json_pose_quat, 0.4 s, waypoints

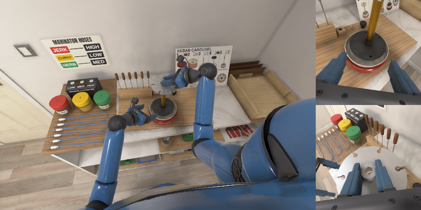R 581 -225 1199, 57 59 -57, 73 -69 0, 29. L 511 -109 1076, 45 -70 -56, -84 -54 0, 85. Base. Camera 100 -24 1709, 56 -19 -81, -32 -95 0
{"right": {"position": [0.581, -0.225, 1.199], "rotation": [0.181, -0.815, -0.351, -0.425], "gripper": 0.029}, "left": {"position": [0.511, -0.109, 1.076], "rotation": [0.225, 0.775, -0.424, 0.411], "gripper": 0.085}, "base": [0.000, 0.000, 0.000]}

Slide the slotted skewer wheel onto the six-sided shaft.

{"right": {"position": [0.580, -0.224, 1.195], "rotation": [0.178, -0.813, -0.352, -0.428], "gripper": 0.019}}
